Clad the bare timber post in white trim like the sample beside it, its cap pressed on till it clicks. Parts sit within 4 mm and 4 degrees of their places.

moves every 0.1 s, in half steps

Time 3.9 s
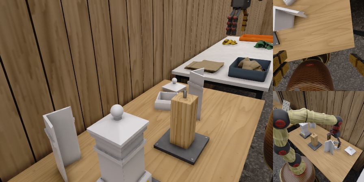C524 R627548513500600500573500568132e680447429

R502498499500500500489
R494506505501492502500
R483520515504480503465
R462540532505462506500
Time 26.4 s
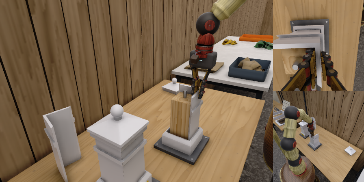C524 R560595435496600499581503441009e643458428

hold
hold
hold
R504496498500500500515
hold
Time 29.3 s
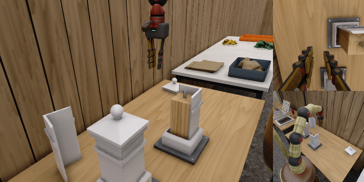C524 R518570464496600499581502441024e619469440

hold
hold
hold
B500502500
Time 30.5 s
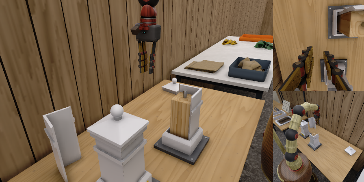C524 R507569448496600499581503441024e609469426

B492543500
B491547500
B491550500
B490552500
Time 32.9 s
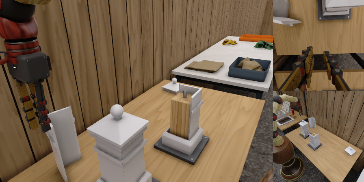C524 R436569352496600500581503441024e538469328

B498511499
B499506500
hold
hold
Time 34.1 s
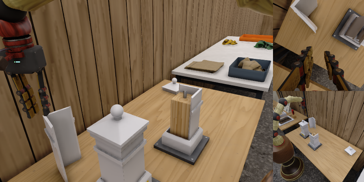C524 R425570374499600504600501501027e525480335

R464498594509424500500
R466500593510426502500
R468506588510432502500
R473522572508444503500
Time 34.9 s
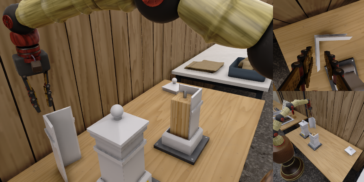C524 R414580399494599509578500562027e515498349

hold
hold
hold
hold
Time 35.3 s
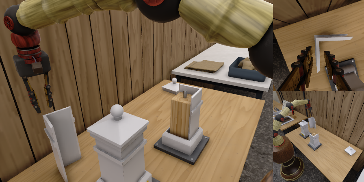C524 R414581399493599509578500562027e515498349

hold
hold
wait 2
R504510498
R500528500501500502497
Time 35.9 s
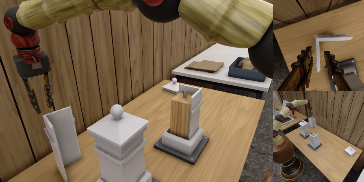C524 R414581399493599509578500562027e515498349

R499544503
R499550503500500500496
R500550504
R500548504
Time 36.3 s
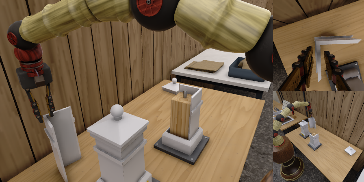C524 R413592399493599509578500562023e513502350

R502538504
R503526501
R504512500
hold
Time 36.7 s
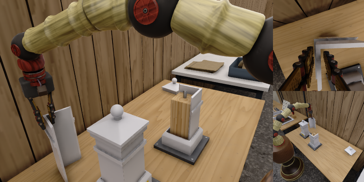C524 R413599400493599509578500562023e512505351

hold
R502496499501500502476
hold
R504496500
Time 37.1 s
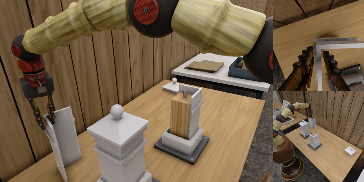C524 R412599400492599510578500562023e512505350

hold
hold
hold
hold
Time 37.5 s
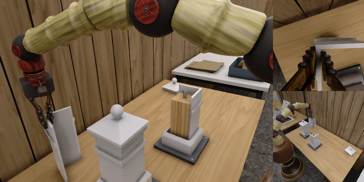C524 R413599400492599510578500562009e512505351

hold
hold
hold
hold
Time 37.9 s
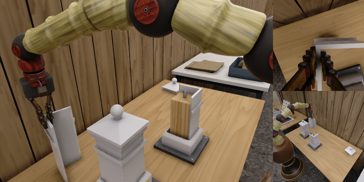C524 R413599400492599510578500562009e512505350

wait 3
R504494498
hold
hold
R504474500
R510452502
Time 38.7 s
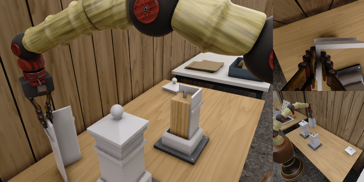C524 R413597400492599509578500562009e512504350

R524428508500500500500
R546422515
R574434532500494500500
R599452546500488500500
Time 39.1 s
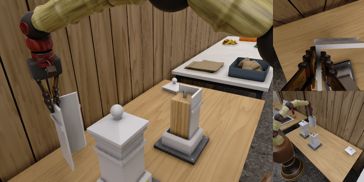C524 R423584405491599509576501564009e520493351

R614470557499486498500
R615476559501484497500
R615482556501484497500
R615482554501486497500
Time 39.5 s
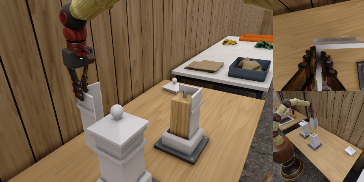C524 R447580417490599508569501573009e535480354

R619480550501486497500
R621478545501488497500
R624478538499490498500
R625476531499492498500
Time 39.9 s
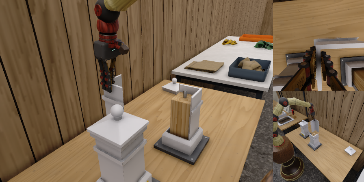C524 R469577425490599507563501578009e550471355

R629478525501494497500
R628476519501494497500
R629476512
R629476507
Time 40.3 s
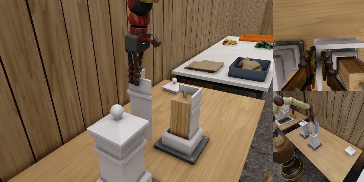C524 R498573429489599507559501580009e566462351

R629476507
R624480507501498497500
R612492509
R594502509
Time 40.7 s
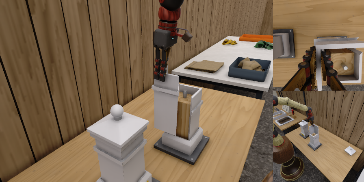C524 R523571431490599507559500581009e579457345

R569508508
R546508506499500498500
R523504502
hold
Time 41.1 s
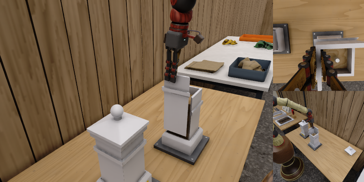C524 R531573432490599506559501581009e582456345

hold
hold
hold
hold
R499496498
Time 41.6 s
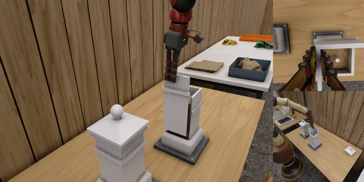C524 R531573432490599507559500581009e582456345

hold
hold
R501496497
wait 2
R506498499
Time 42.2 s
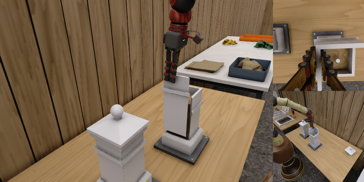C524 R531573432490599507559500581009e582456345

R513500498502500499500
R516502496
R516500496
R514500497
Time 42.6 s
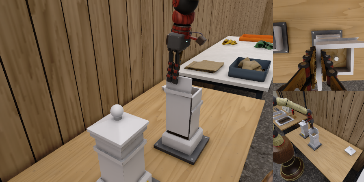C524 R533575432490599507558500581009e583456345

R512502501
R509508500
R506512499502500499500
R504518498
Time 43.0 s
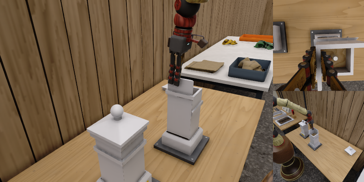C524 R535577432490599508559499581009e583456345

R501524497
R501534497
R502542499
R502544499
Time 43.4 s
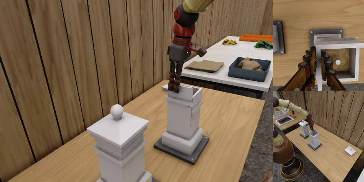C524 R535586432491599508559499581009e581458348

R504542498
R503534496
R503526496
R501516497500500500500
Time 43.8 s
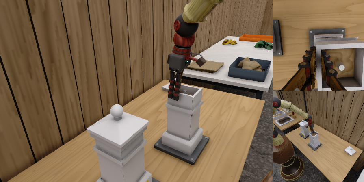C524 R535593432491599508559499581009e580461352

R501512497
R502504499
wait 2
R501496497
hold
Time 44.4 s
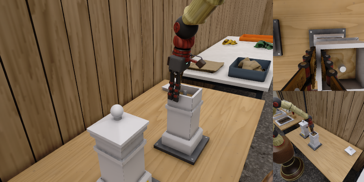C524 R535595432491599508559499581009e579462353

hold
R502496499
hold
R501496497
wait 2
R502496499500500500515
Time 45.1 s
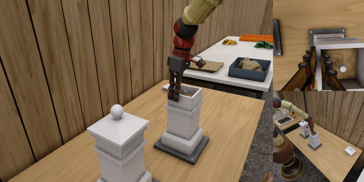C524 R535595432491599508559499581009e579462353

hold
hold
hold
hold
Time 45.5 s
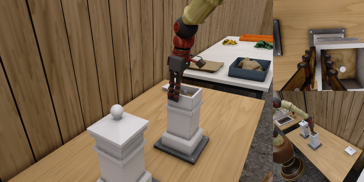C524 R535594432491599508559499581014e579462353

hold
R501498497
hold
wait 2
R503482496
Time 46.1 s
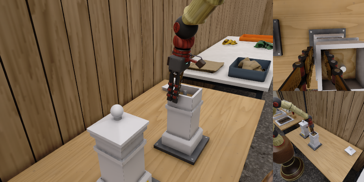C524 R535595432491599508559499581024e579462353

R506464495
R508438494501500502500
R505424493
R487430497
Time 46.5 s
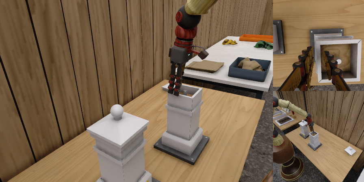C524 R536584431490599508559499581024e582458347

R465450502
R436474514497502499500
R415488527499506498500
R412500530
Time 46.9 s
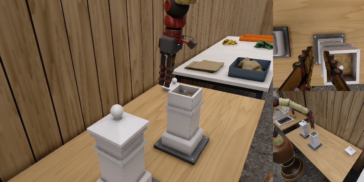C524 R524577434491599508560499580024e577459350

R422504532
R445504525501496502500
R469504518
R488500508501496502500
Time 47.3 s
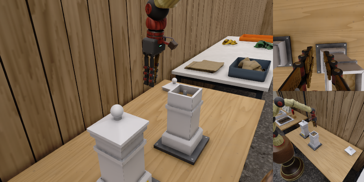C524 R511579440492599508559499581024e570464356

R498498501501498502500
hold
R502496499
hold
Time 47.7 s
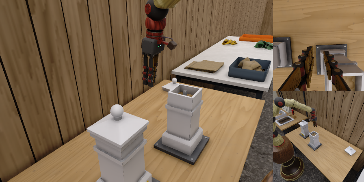C524 R510579440491599508559499581024e570464357

hold
R503498501
hold
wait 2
B500499500
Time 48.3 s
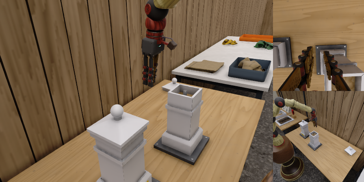C524 R510579441491599508559499581024e570464357

B501494500
B503488500
B504481500
B505474500
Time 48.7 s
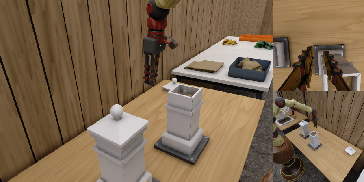C524 R513579444491599508559499581024e572464361

B506468500
B508462500
B509456500
B510450500
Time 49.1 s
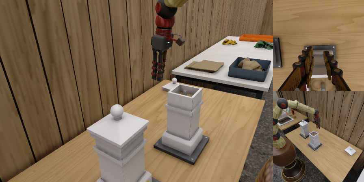C524 R522579457491599508559499581024e582464373

B510446500
B511442500
B513438499
B514434499
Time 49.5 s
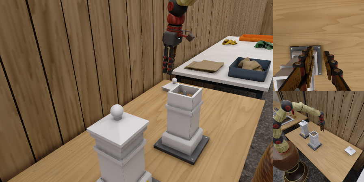C524 R536579477491599508559499581024e596464393

B514431500
B514428500
B514426500
B515426500
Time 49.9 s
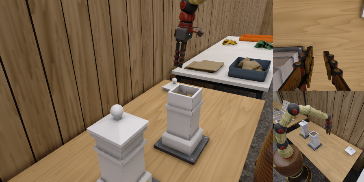C524 R554579502491599508559499581024e614464417

B515425500
B515425500
B515426500
B514428500
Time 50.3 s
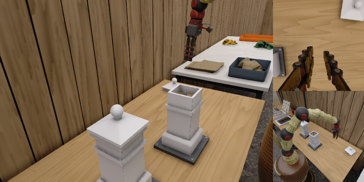C524 R573579527491599508559499581024e632464443

B514429499
B513432499
B513435500
B512439500
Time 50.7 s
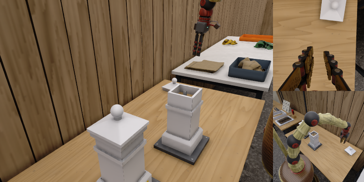C524 R589579549491599508559499581024e650464467

B512442500
B511447500
R501496497 B510452500
B508458500
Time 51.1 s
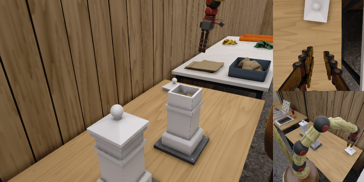C524 R603579568491599508559499581024e663464486

B507464500
B506470500
B505476500
B503483500
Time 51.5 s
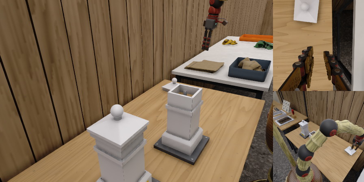C524 R611579580491599508559499581024e671464496

B502489500
hold
hold
hold
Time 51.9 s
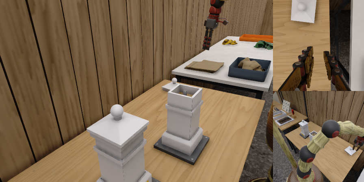C524 R614579583491599508559499581024e673464499

hold
hold
R500500500500500500505
R487508502500502500500
